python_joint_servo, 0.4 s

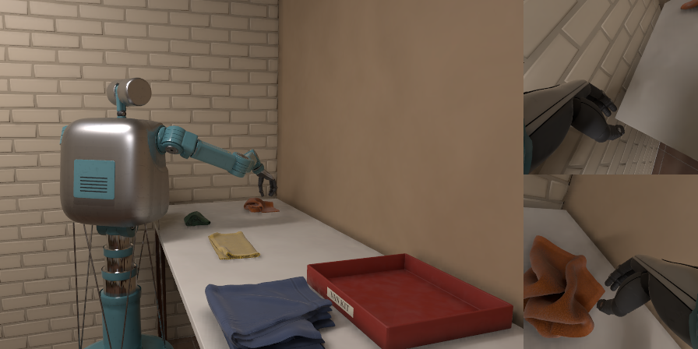R joints 58 51 -45 70 33 -73 59, 596 -505 97, -1 0 -100, 69 -72 -1, 30, tips 15 24 124, 21 69 126, 4 70 125. L joints 78 32 -82 124 38 -95 85, 453 86 152, 0 0 -100, -100 0 0, 30, tips 15 -24 124, 21 -69 126, 4 -70 126. Torso joints 325. Base. Camera -1611 -1014 520, 96 23 -14, 24 -97 1
right.servo_j([1.007, 0.882, -0.791, 1.223, 0.570, -1.276, 1.036])
right.gripper.move(0.030)
right.move_thumb(0.015, 0.024, 0.124)
right.move_index(0.021, 0.069, 0.126)
right.move_middle(0.004, 0.070, 0.125)
left.servo_j([1.355, 0.566, -1.428, 2.160, 0.670, -1.660, 1.484])
left.gripper.move(0.030)
left.move_thumb(0.015, -0.024, 0.124)
left.move_index(0.021, -0.069, 0.126)
left.move_middle(0.004, -0.070, 0.126)
torso.move(0.325)
base.move(0.000, 0.000, 0.000)

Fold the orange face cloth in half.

right.servo_j([1.019, 0.758, -0.799, 0.892, 0.525, -1.062, 0.967])
left.move_index(0.021, -0.070, 0.126)
left.move_middle(0.004, -0.069, 0.126)
